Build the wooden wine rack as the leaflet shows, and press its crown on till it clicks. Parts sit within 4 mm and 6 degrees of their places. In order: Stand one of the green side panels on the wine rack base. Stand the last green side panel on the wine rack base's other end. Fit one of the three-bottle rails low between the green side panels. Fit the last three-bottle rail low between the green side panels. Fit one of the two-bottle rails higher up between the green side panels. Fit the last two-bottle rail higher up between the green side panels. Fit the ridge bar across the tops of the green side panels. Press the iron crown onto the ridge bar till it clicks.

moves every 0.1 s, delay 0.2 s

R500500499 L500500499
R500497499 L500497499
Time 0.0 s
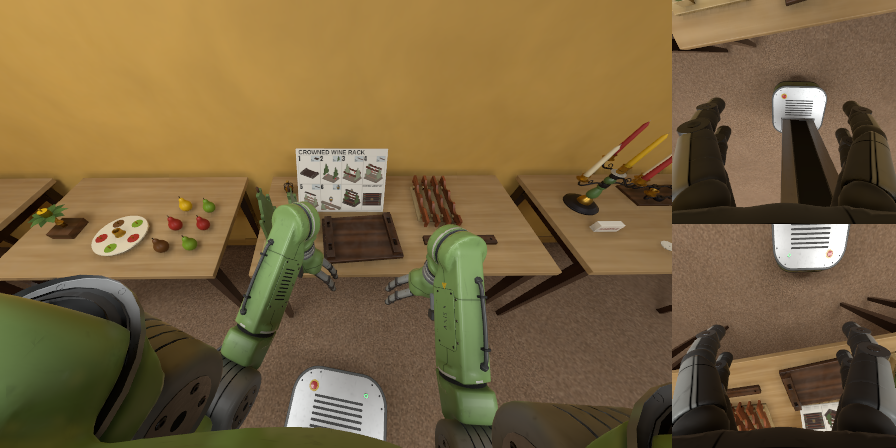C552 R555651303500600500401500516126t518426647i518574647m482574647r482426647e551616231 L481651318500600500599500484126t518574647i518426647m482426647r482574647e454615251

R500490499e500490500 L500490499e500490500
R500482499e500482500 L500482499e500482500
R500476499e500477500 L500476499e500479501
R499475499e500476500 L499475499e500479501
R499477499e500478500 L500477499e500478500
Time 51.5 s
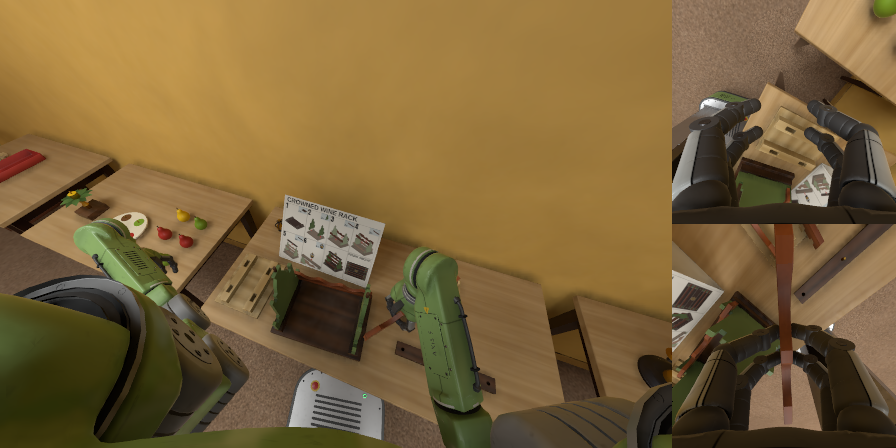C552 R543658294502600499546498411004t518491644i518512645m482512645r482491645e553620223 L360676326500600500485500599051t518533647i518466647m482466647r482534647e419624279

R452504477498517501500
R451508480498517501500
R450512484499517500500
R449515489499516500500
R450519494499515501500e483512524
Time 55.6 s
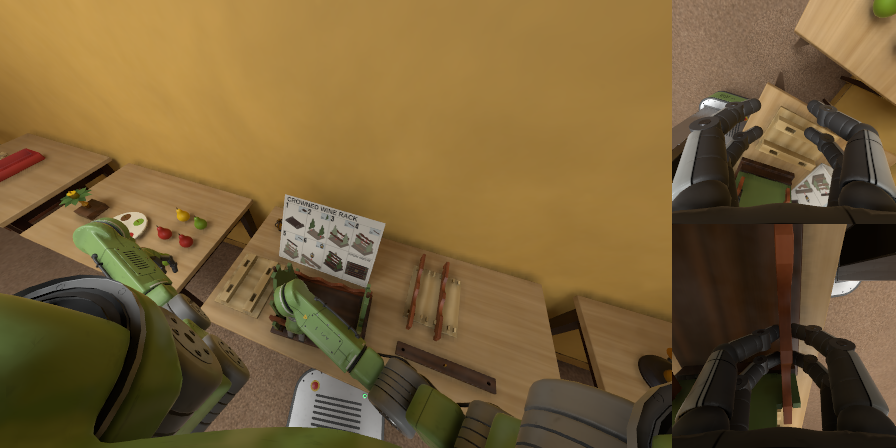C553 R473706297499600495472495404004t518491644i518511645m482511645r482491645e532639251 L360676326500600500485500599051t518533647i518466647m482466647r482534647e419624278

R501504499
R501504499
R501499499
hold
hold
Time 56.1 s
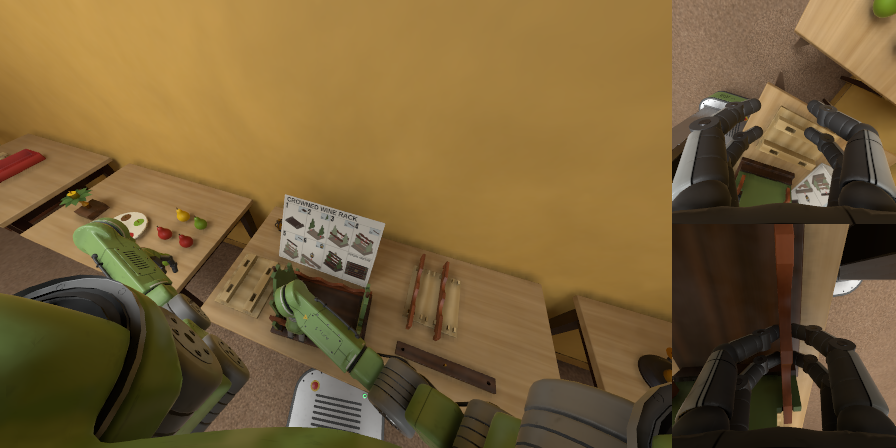C552 R472707298499600495473495404004t518491644i518512645m482512645r482491645e532639251 L360676326500600500485500599051t518533647i518466647m482466647r482534647e419624279

hold
hold
hold
Rt500522487i500463475m500463476r500534479
R501499499t500501500i500499500m500499500r500501500
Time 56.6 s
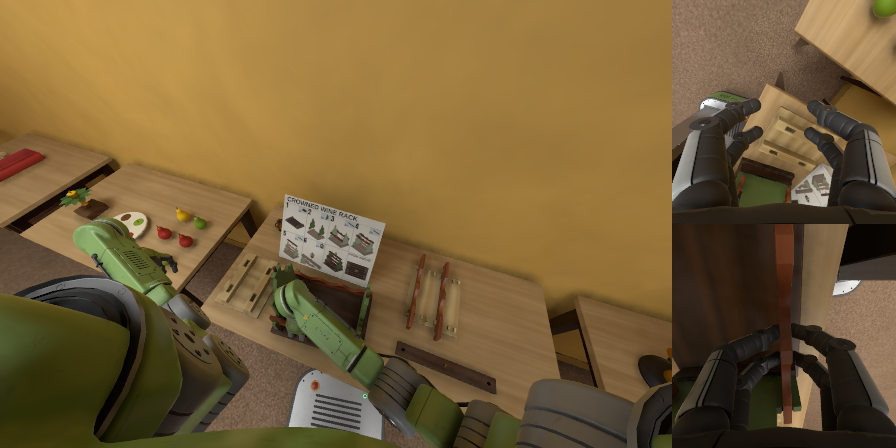C553 R473707297499600495473495404004t518491644i518512645m482512645r482491645e532639251 L360676326500600500485500599051t518533647i518466647m482466647r482534647e420624278

Rt500499500i500501500m500501500r500499500
R501499499t500499500i500501500m500501500
Rt500499499i500501499m500501499r500499499
R500498499t500498499i500501499m500501499r500499499
R500491499t500490500i500508500m500508500r500489500
R501482500t500489502i500509501m500509501r500487501
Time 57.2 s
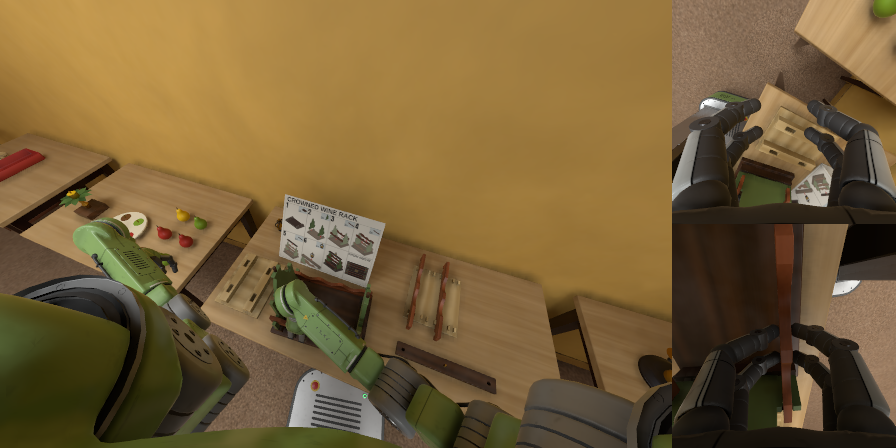C553 R473707297499600495472495404010t518488645i518514646m482514646r482489646e532639251 L360676326500600500485500599051t518533647i518466647m482466647r482534647e419624278

R504476502t501492502i500507501m500507501r500490501
R508472505r500496501
R515469514
R524468523501499500500
R530470529501495499500
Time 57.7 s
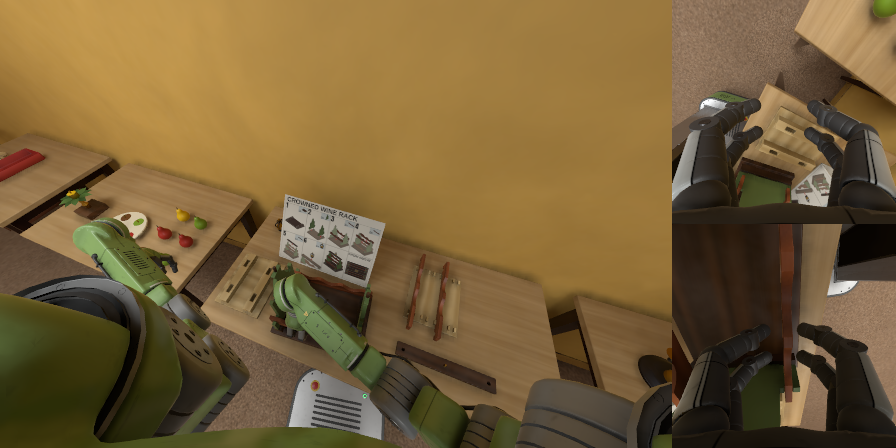C553 R474697299498600495473495404029t518477646i518523646m482523647r482477646e533637251 L360676326500600500485500599051t518533647i518466647m482466647r482534647e420624278

R533473531500491499500
R535475533500488499500
R537478533501485499500
R538480531501483499500
R538482530501482500500
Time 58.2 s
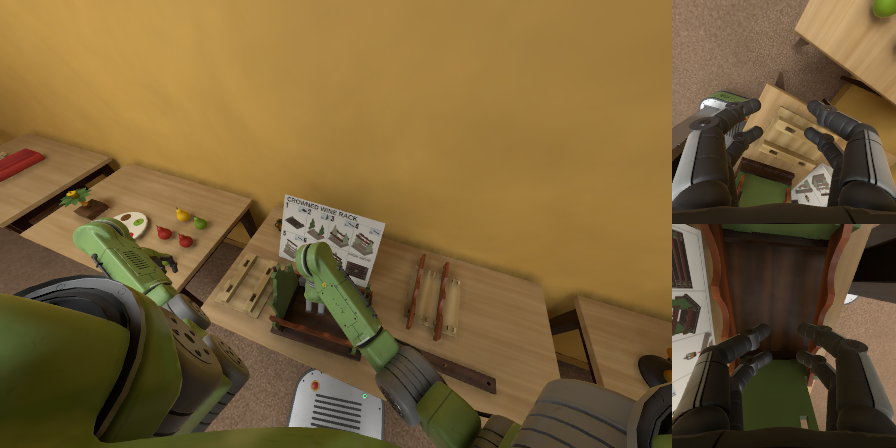C553 R489682314499600496484495401029t519477646i518523646m482523647r482477647e536631256 L360676326500600500485500599051t518533647i518466647m482466647r482534647e419624278

R538484528501482500500
R538487525501482499500t500501500i500499500m500499500r500502500
R538491522501481499500t500504499i500494499m500493498r500507498
R539494520501481500500t500501500i500499500m500499500r500501500
R540498517501482500500
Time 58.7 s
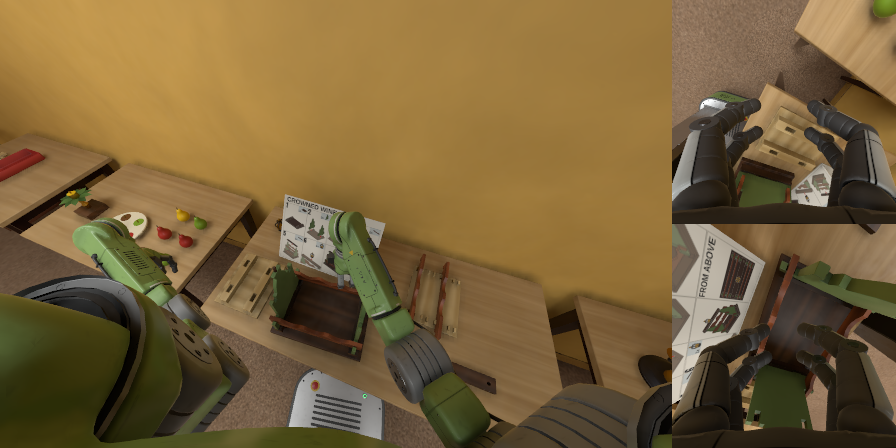C553 R509673330500600497517497401029t519478646i518523646m482523647r482477647e540624263 L360676326500600500485500599051t518533647i518466647m482466647r482534647e419624278

R540502513501482500500r500498501
R540507509501481500500
R540512506502481500500
R540517503502482500500
R540520501501482500500
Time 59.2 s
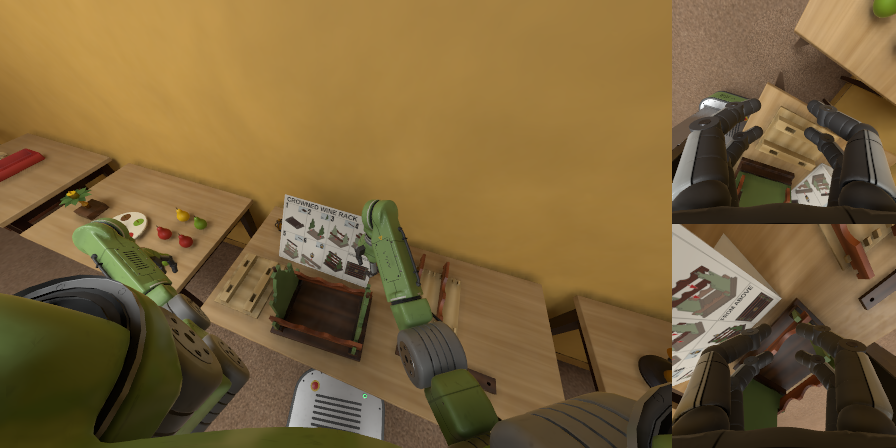C553 R531673339500600498550498413026t519479646i518521646m482521646r482479647e546622266 L360676326500600500485500599051t518533647i518466647m482466647r482534647e419624278

R540524499501482500500
R540527497501482500500
R540529495501482500500
R541531495501482500500
R542532495501483499500
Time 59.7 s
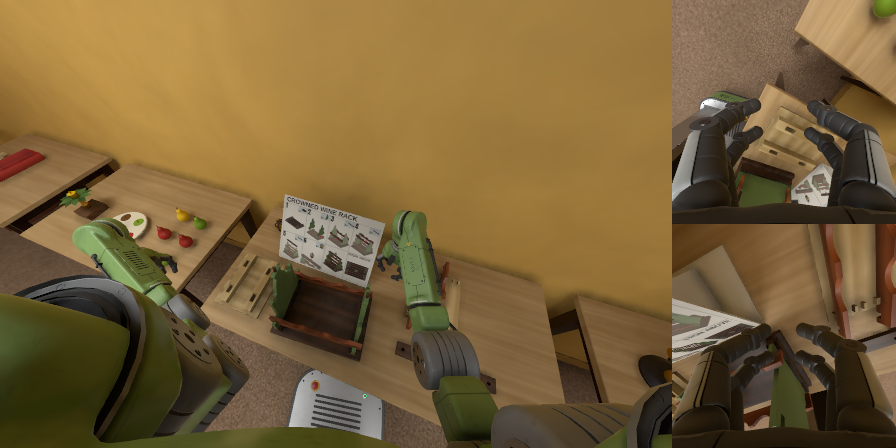C553 R550683341500600499574500433027t519479646i518521646m482521647r482479647e552625264 L360676326500600500485500599051t518533647i518466647m482466647r482534647e419624278

R542532495501486499500
R539531495500490500500
R535527496500493500500
R527520498
R518513498501499499500
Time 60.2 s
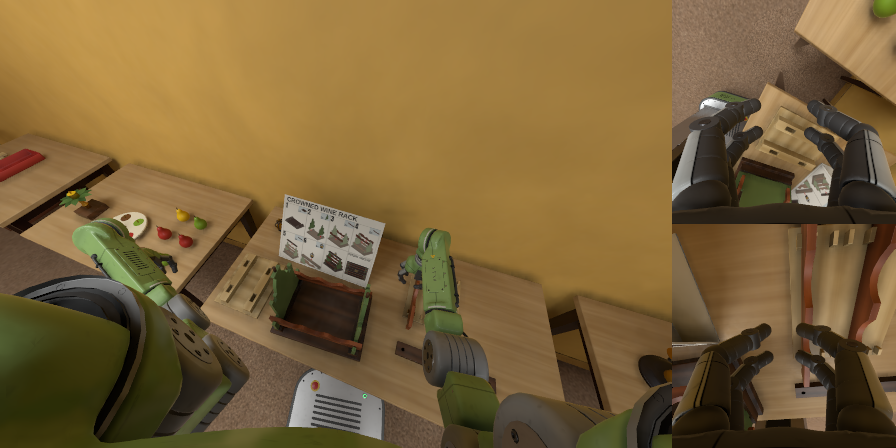C553 R572701339500600499591500458027t519479646i518521646m482521647r482479647e558629264 L360676326500600500485500599051t518533647i518466647m482466647r482534647e419624278

R509506498
hold
hold
R500500499
R501501500t500502500i500498500m500498500r500502500
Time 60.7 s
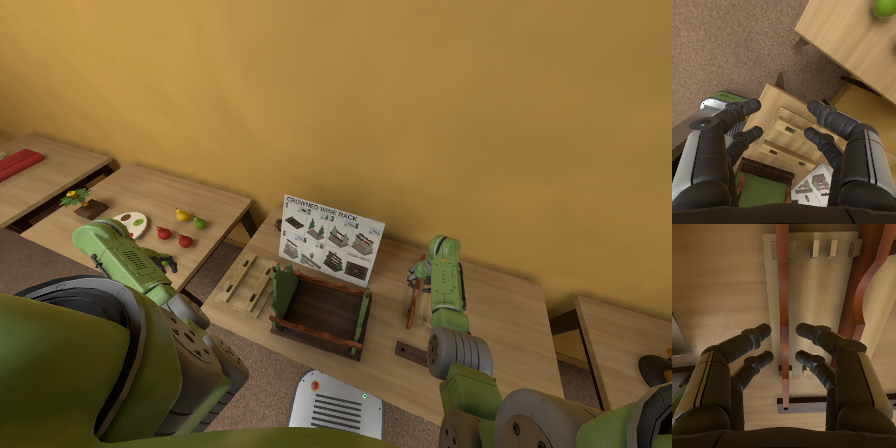C553 R582709338500600500592500462027t519479646i518521646m482521647r482479647e561630266 L359676326500600500485500599051t518533647i518466647m482466647r482534647e419624278

R501505500t500504499i500495499m500494498r500507498
R501511499t500514495i500481493m500480492r500520492
R501519498t500503499i500496499m500496499r500504499
R501522498t500510497i500485495m500486495r500514495
R501519499t500495503i500506504m500507504r500493504
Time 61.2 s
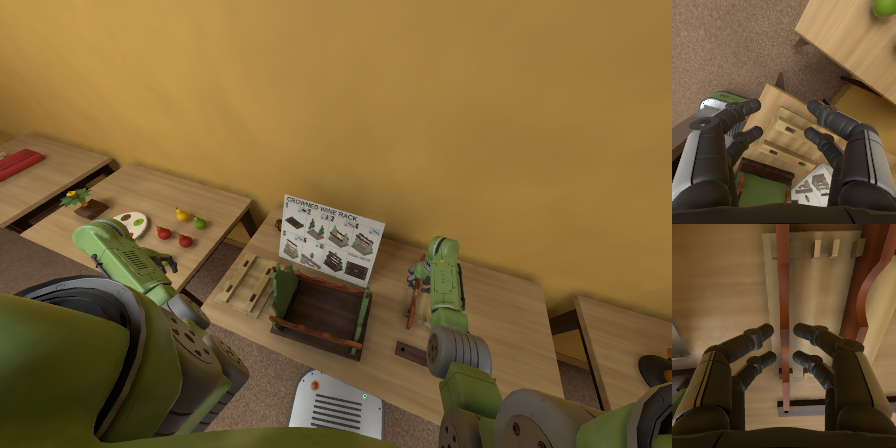C553 R582712338500600500592500462015t519484645i518515645m482515644r482486645e561631266 L359676326500600500485500599051t518533647i518466647m482466647r482534647e419624278

R500519499t500495502i500506503m500506506r500495503
R501516499r500493504
hold
Rm500510509
hold
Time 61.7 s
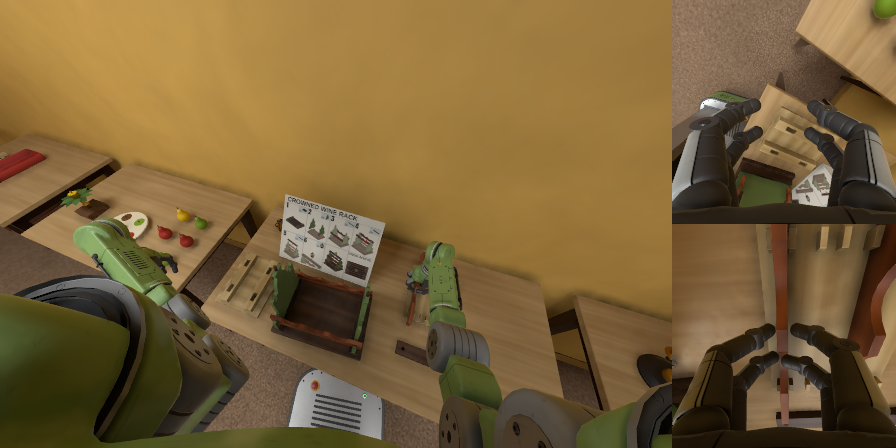C552 R583718339500600500592500462016t519483646i518515646m482503638r482486646e563632270 L360676327501600500485500599051t518533647i518466647m482466647r482534647e420624280

Rm500510509
hold
R499505500
R499498500
R500490500m500509508
R501483500m500506505
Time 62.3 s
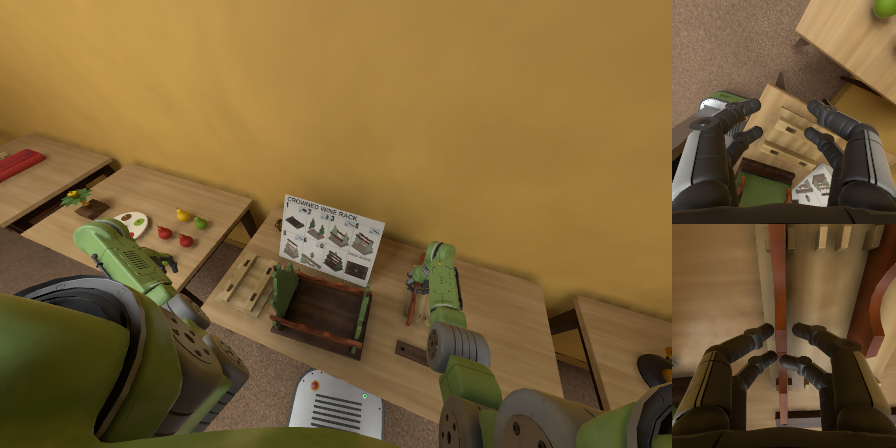C552 R583718339500600499592500462019t519482646i518517646m482502638r482483647e562632270 L360676327500600500485500599051t518533647i518466647m482466647r482534647e419624280

R501481499m500500502e499493496
R500483497m500497500
R500491497m500496500
R500497499m500496500
Rt500512496i500483493m500485492r500519492
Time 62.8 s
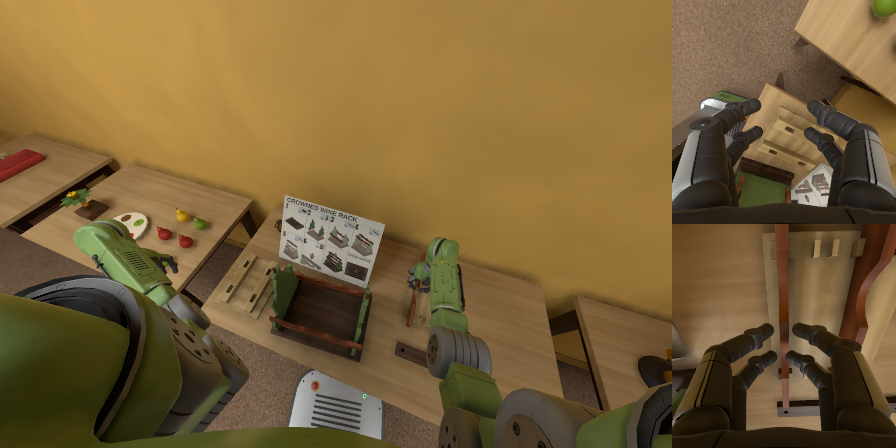C553 R582711338500600500592500462020t519482646i518517646m482508646r482483647e561631265 L359677326500600500485500599051t518533647i518466647m482466647r482534647e419624278

Rt500530484i500459474m500463472r500543472
Rt500502501i500498501m500501502r500503501
Rt500496504i500506506r500500502
Rm500504503
Rt500501501i500501502r500504500
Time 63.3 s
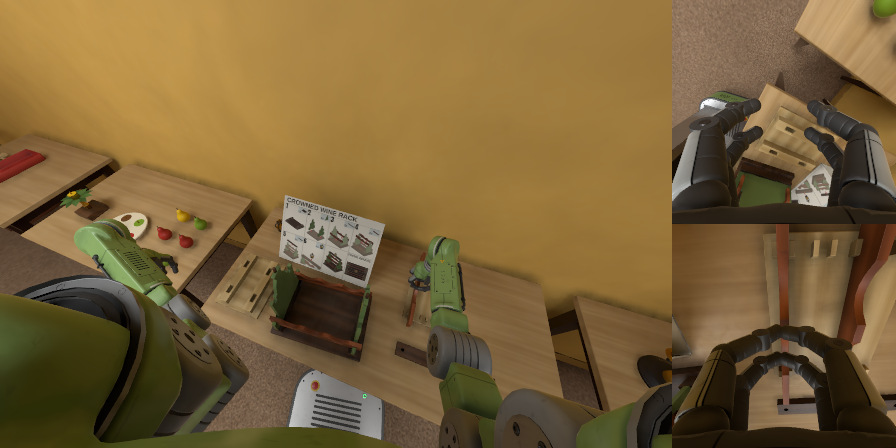C553 R582710338500600500592500462000t519493642i518503640m482501643r482491644e561631266 L359677326500600500485500599051t518533647i518466647m482466647r482534647e419624278

Rt500498500i500504500m500509500r500497500
R502500500t500493500i500509500m500513500r500491500
R503500502t500490500i500512500m500515500r500488500
R503499503501501500500t500492500
R502499503
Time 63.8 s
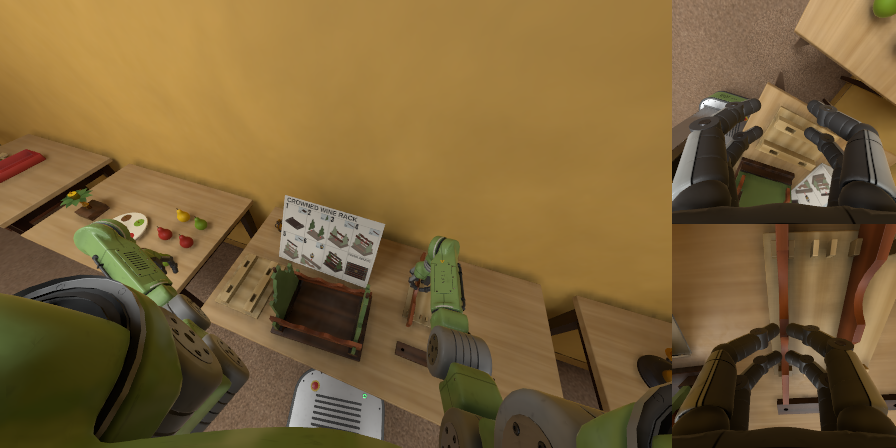C553 R582710338500600500592500462009t519487646i518512646m482511646r482488647e561631266 L359677326500600500485500599051t518533647i518466647m482466647r482534647e419624278

R502499502
R502499502
hold
hold
hold
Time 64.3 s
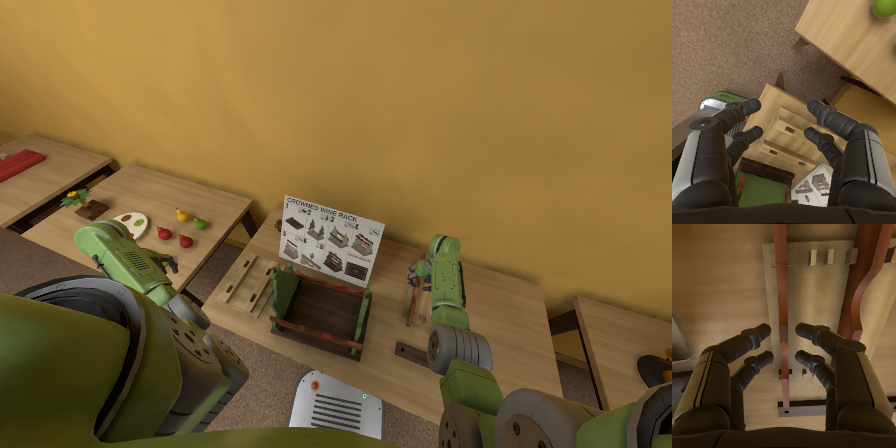C553 R583710340500600500592500461026t519479646i518521646m482521647r482479647e562630268 L359677326500600500485500599051t518533647i518466647m482466647r482534647e419624278

R501505499m500499500r500502500
R501512499500500501500t500508498i500489497m500488496r500513496
R501518499t500502500i500498500m500498500r500502500
R501521500t500507498i500490497m500490497r500510497
R500520500500499500500t500520491i500472486m500472486r500528486
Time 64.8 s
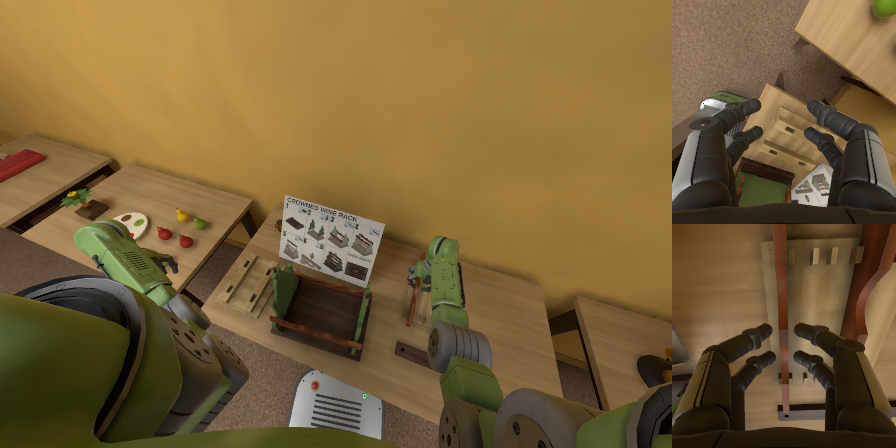C553 R584714340500600500592501461018t519482646i518517645m482516645r482485645e562631269 L359677326500600500485500599051t518533647i518466647m482466647r482534647e419624278

R500515499t500502501i500498501m500498501r500502501
R500508498t500498501i500501501m500500501r500501500
Rt500516492i500475487m500474486r500528485
Rt500534477i500454463m500454462r500548461
R501500499t500539469i500449449m500448448r500553447
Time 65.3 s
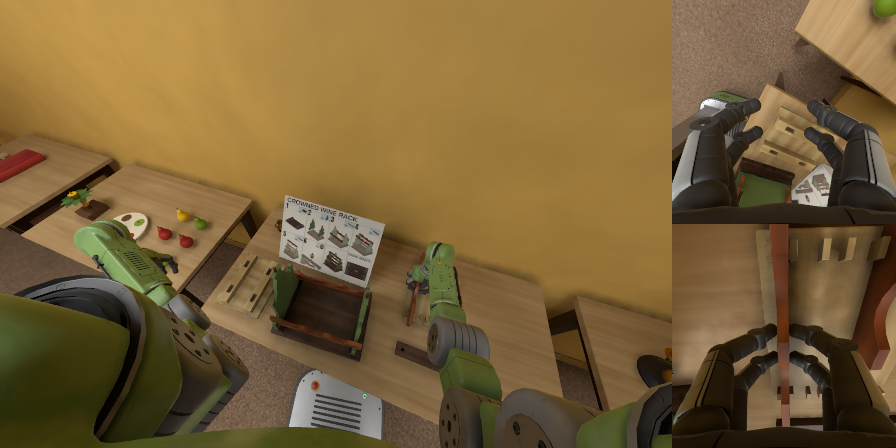C552 R584721341500600500592500462010t519486645i518513645m482513645r482487646e563632272 L360677326500600500485500599051t518533647i518466647m482466647r482534647e419624278

Rm500449449
R500498498i500450451
R500493499t499537471r500551449
R501487499i500450450
R501481500
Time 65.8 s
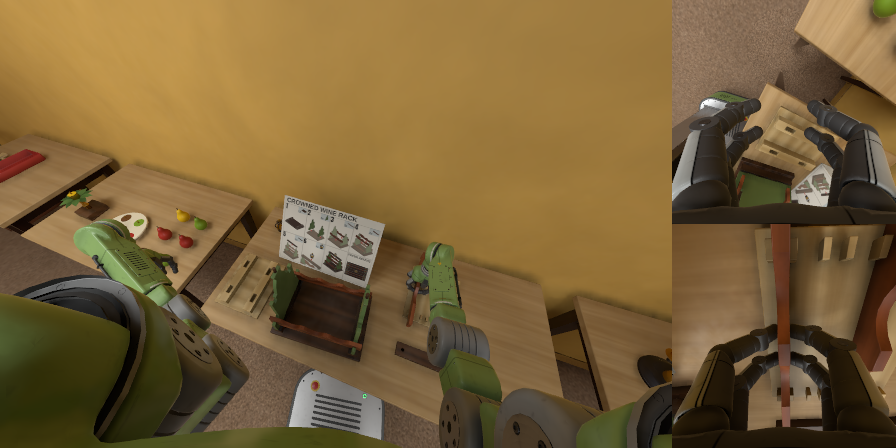C553 R583721340500600500592500462004t519490643i518510644m482510644r482490644e563632271 L359677326500600500485500599051t518533647i518466647m482466647r482534647e419624278

R501478499
R501480499
R500485499
R501491499
hold
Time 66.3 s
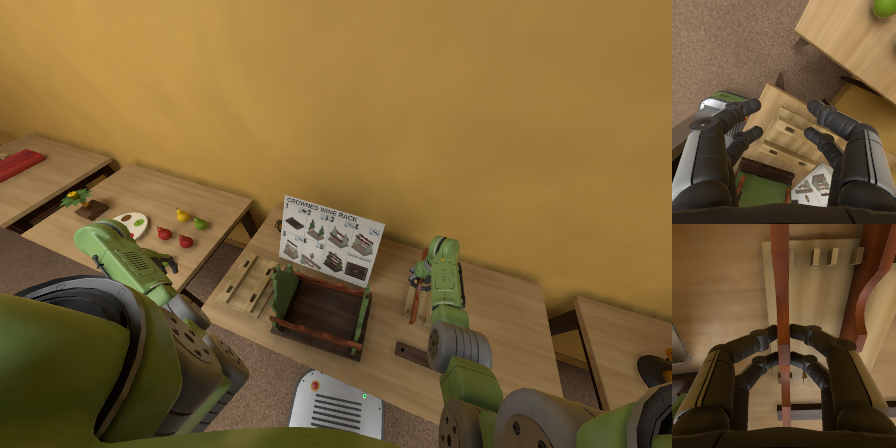C553 R583712340500600500592500462004t518490643i518510643m482510644r482490644e562631268 L359677326500600500485500599051t518533647i518466647m482466647r482534647e419624278

R501499499
hold
R499498500
R496493503500501500500
R491486508500503500500
R485477514500506500500
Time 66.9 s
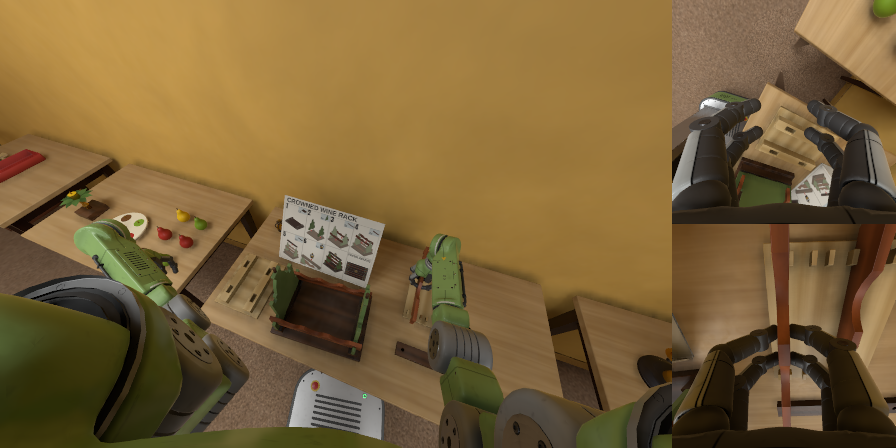C553 R583710340500600500592500462004t518490643i518510643m482510644r482490644e562630268 L359677326500600500485500599051t518533647i518466647m482466647r482534647e419624278

R480470518500510500500t501536472
R477464520500514500500
R475461521500517500500
R475462518500519501500
R475464514500519501500
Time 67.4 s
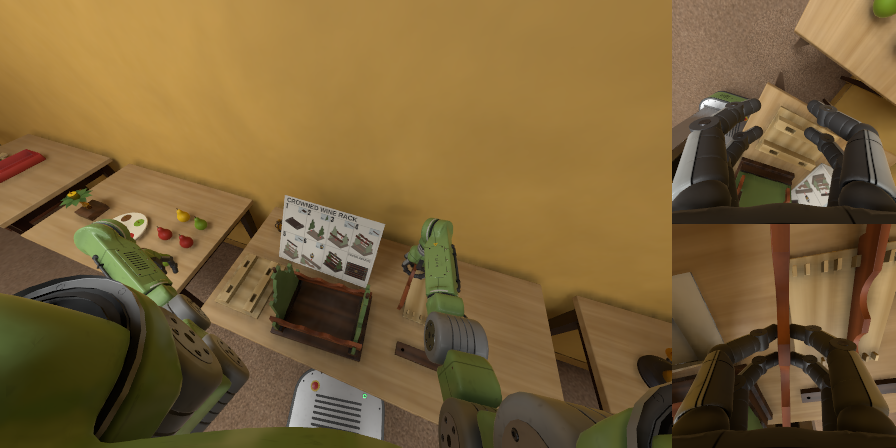C553 R576699347500600500587500451004t519490643i518510643m482510644r482490644e559626273 L359677326500600500485500599051t518533647i518466647m482466647r482534647e419624278

R474467508500518500500
R472470503500518500500
R470476496500519500500
R468480490500519500500
R468484485499518501500
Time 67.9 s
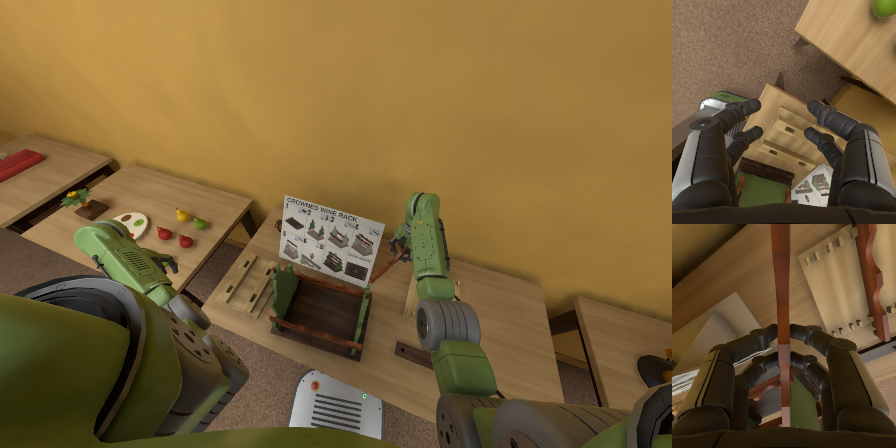C553 R561680355500600500566500424004t519490643i518510643m482510644r482490644e555620278 L359677326500600500485500599051t518533647i518466647m482466647r482534647e419624278

R468487483499518501500
R468489482500519500500
R467491481500519500500
R466493480499518501500
R465494480499518501500
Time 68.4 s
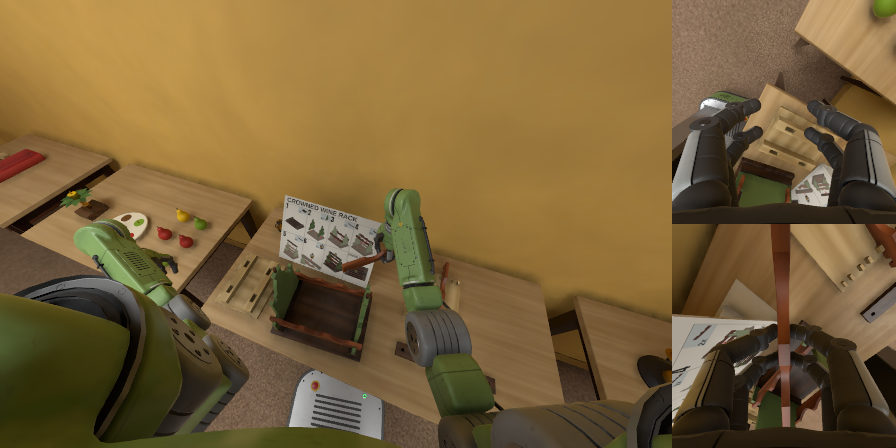C553 R542670348500600500531500405004t519490643i518510643m482510644r482490644e548621272 L360677326500600500485500599051t518533647i518466647m482466647r482534647e419624278

R463493480499519500500
R460493480499519500500
R455493481499518500500
R452493481500517501500e485498497 Le499501501
R452494482500516501500
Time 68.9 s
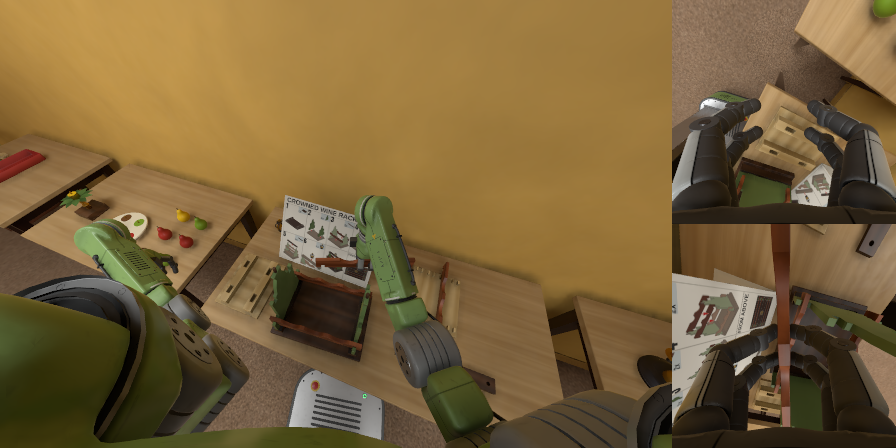C553 R524667339500600500500500400004t519490643i518510643m482510644r482490644e542623266 L360677326500600500485500599051t518533647i518466647m482466647r482534647e419624278

R454496483499513501500
R462499487
R472503491500502501500
R485509495
R495513498
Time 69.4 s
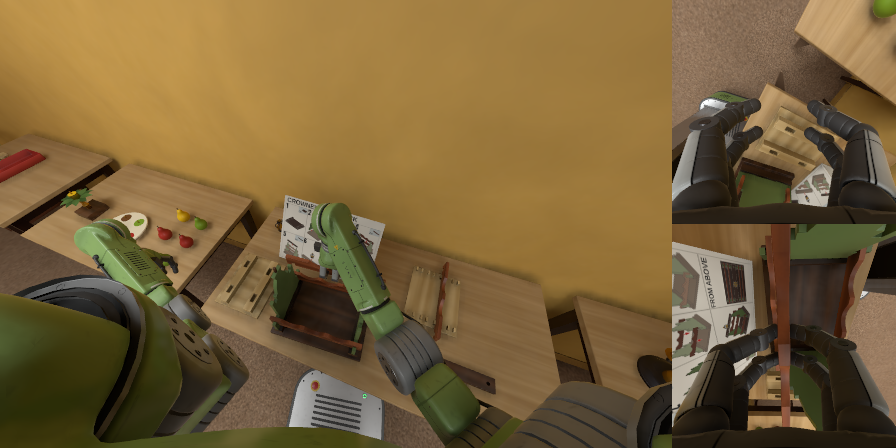C553 R499665330500600499472499404004t519490643i518510643m482510644r482490644e534623265 L360677326500600500485500599051t518533647i518466647m482466647r482534647e419624278

R500509498
R501502498
hold
hold
hold
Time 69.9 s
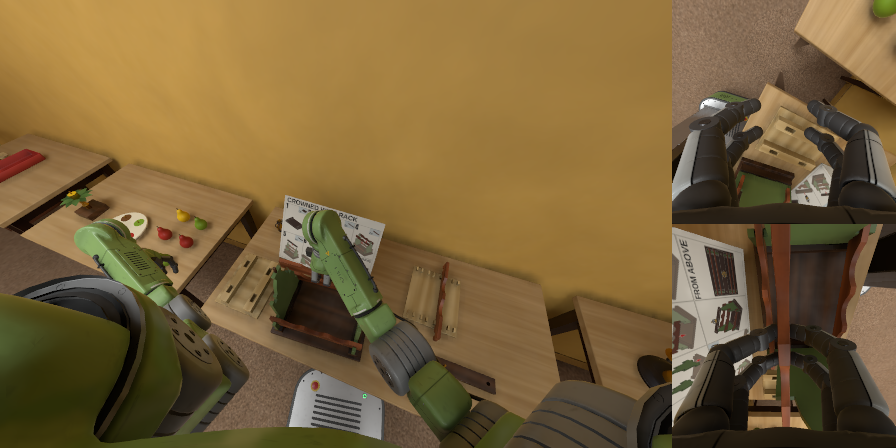C553 R492669328500600499472499404004t519490643i518510643m482510644r482490644e532625265 L360677326500600500485500599051t518533647i518466647m482466647r482534647e419624278

R501500500t499536473
R502501500501499500500
R502503500
R501504499
R500504498
R500504498
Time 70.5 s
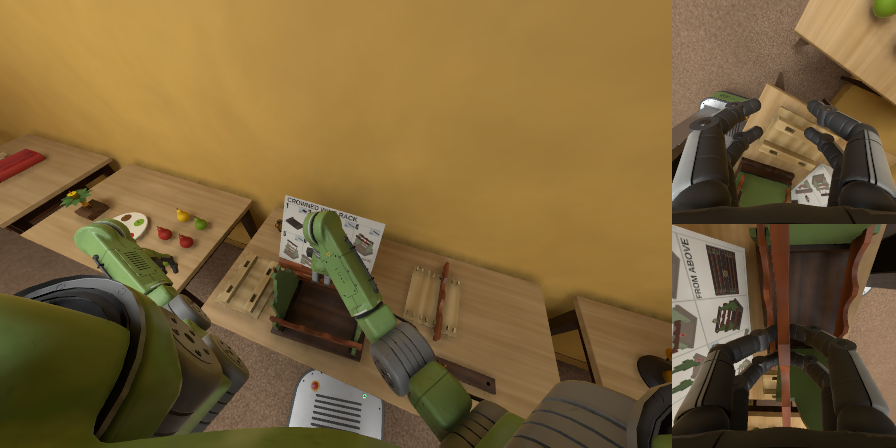C553 R493670329500600500472500404004t518490643i518510643m482510644r482490644e533626265 L360677326500600500485500599051t518533647i518466647m482466647r482534647e420624278

R501504499
R501504499
R501504499
R501504499
R501504499
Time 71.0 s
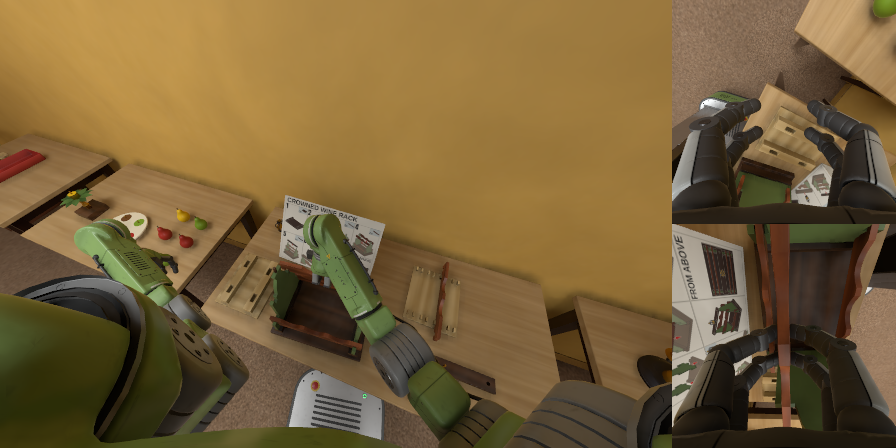C553 R493673329500600500472500404004t518490643i518510643m482510644r482490644e533627265 L360677326500600500485500599051t518533647i518466647m482466647r482534647e419624278

R501504498
R501504499
R501505499
R501505499
R501504498
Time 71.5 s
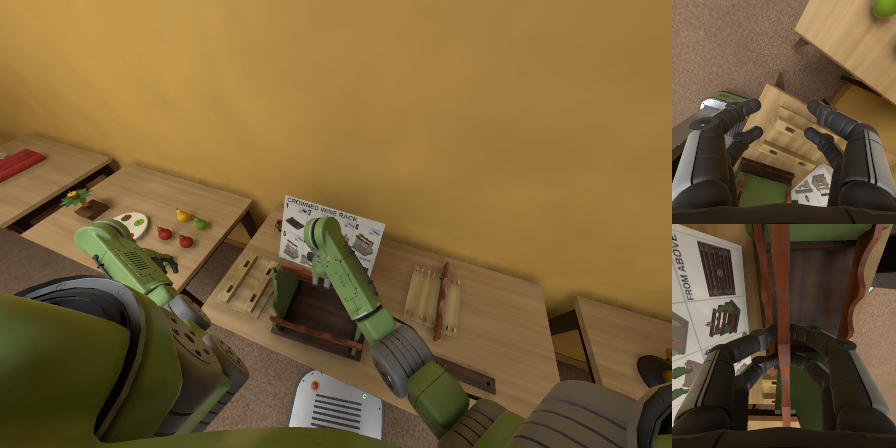C553 R492676329500600500472500404004t518490643i518510643m482510644r482490644e533628264 L360677326500600500485500599051t518533647i518466647m482466647r482534647e419624278

R501504499
R501504499
R501504499
R501504498
R501504499
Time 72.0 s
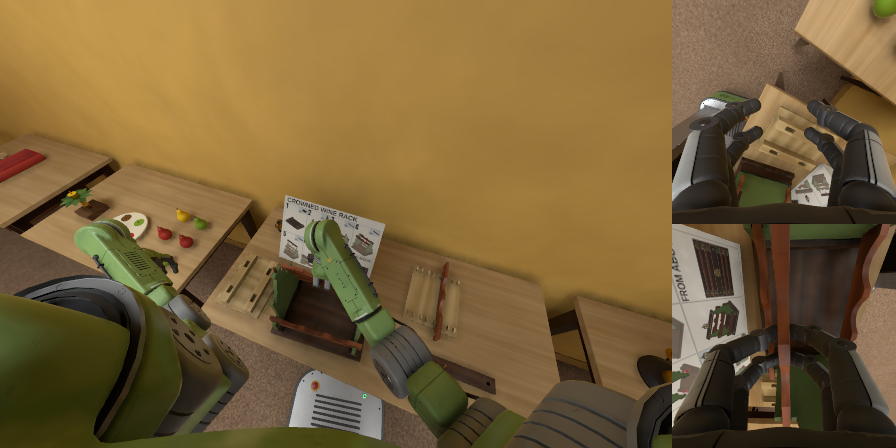C553 R493679329500600500472500404004t518490643i518510643m482510644r482490644e533629264 L360677326500600500485500599051t518533647i518466647m482466647r482534647e419624278

R501504499
hold
R501499499
hold
hold
